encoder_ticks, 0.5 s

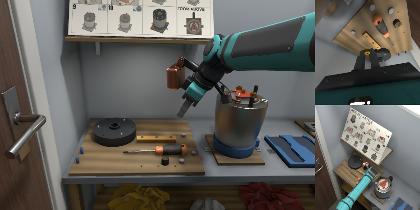R joints -26 -21 125 23 57 -64, 432 263 140, 15 44 -89, -98 19 -7, 16. Base. Camera -226 185 451, 89 22 -41, 25 -97 3
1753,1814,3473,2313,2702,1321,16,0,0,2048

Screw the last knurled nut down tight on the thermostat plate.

1932,1851,3350,2352,3053,841,8,0,0,2048
